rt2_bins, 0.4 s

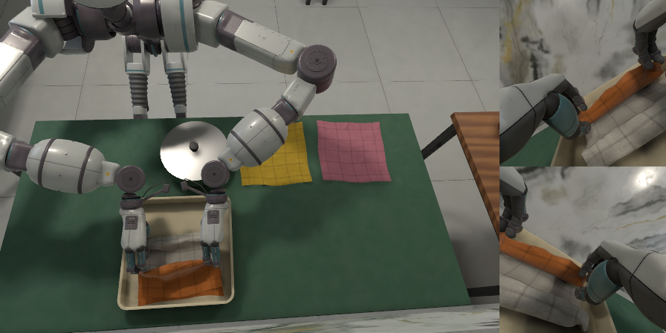R 861 50 859, 52 -1 -86, 86 -2 52, 25, tips 21 36 153, 29 84 154, 6 80 154. L 858 257 859, 51 -1 -86, -86 2 -51, 26, tips 21 -35 153, 30 -81 155, 6 -81 154. Base. Camera 1025 309 1850, -42 8 -90, 8 100 5

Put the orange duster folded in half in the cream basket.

0 112 128 146 128 140 128 183 128 126 128 128 127 128 128 131 128 113 129 146 128 139 128 182 128 131 128 128 126 128 128 125 128 128 128 128
